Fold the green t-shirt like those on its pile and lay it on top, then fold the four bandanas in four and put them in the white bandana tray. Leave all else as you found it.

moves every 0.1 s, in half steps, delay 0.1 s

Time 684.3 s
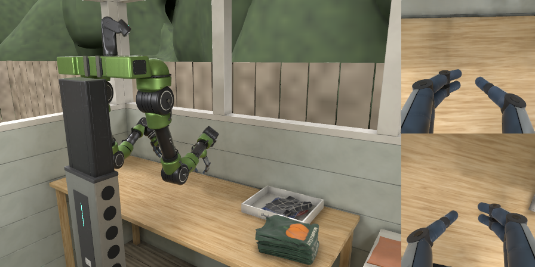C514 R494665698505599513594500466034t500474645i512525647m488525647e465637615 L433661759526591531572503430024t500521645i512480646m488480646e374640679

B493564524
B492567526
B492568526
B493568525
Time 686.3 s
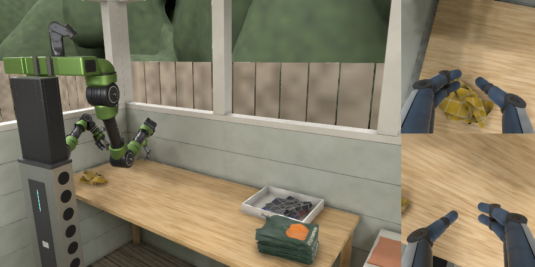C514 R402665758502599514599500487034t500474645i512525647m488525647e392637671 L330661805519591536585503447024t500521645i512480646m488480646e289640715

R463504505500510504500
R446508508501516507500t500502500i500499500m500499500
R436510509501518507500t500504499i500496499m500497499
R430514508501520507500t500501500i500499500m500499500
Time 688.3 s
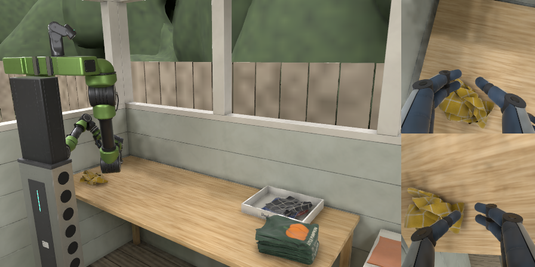C514 R346687765490598514571517432023t500479646i512520647m488519647e379640660 L330661805519591536585503447024t500521645i512480646m488480646e289640715

R461562502495520502500
R474562502495514502500
R484562501497510501500
R491562500498506499500
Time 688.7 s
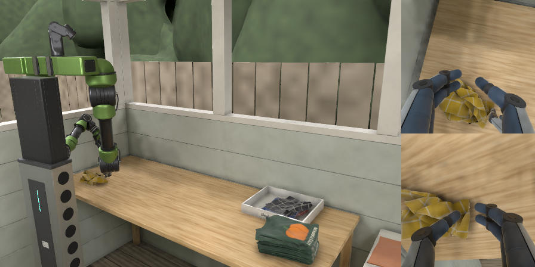C514 R339696765491599512562515423023t500479646i512520647m488519647e377640662 L330661805519591536585503447024t500521645i512480646m488480646e289640715

R494560499498504499500
R497544501
hold
hold
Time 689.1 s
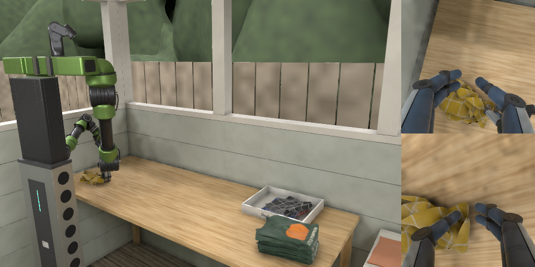C514 R338705765491599511560514421023t500479646i512520647m488519647e377639663 L330661805519591536585503447024t500521645i512480646m488480646e289640715

hold
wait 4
R500504500
hold
hold
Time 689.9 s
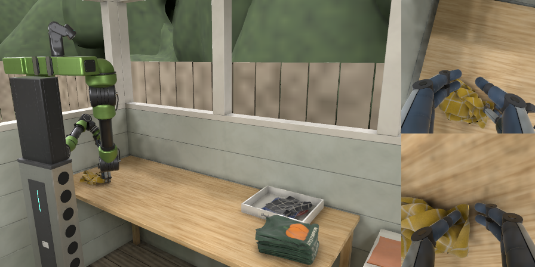C514 R338706765491599511560514421023t500479646i512520647m488519647e377639664 L330661805519591536585503447024t500521645i512480646m488480646e289640715

hold
R500502500490500493500t500505500i500495500m500495500
R500504500484500487500i500494500
R499504502482500486500t500505500i500494500m500494500
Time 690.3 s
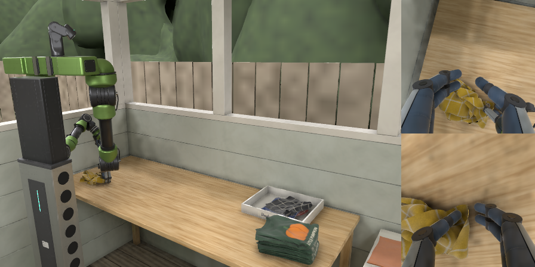C514 R338706765493599509560511421019t500481646i512518647m488518647e376639664 L330661805519591536585503447024t500521645i512480646m488480646e289640715

Rt500505500i500494500m500494500
Rt500505500i500494500m500494500
Rt500505500i500494500m500494500
Rt500505500i500494500m500494500
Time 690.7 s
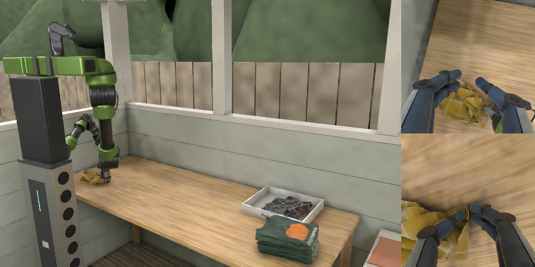C514 R338707765498600503561503421006t500487646i512511647m488511647e375638669 L330661805519591536585503447024t500521645i512480646m488480646e289640715

Rt500505500i500494500m500494500
Rt500505500i500494500m500494500
Rt500505500i500493500m500494500
Rt500506499i500495499m500495499
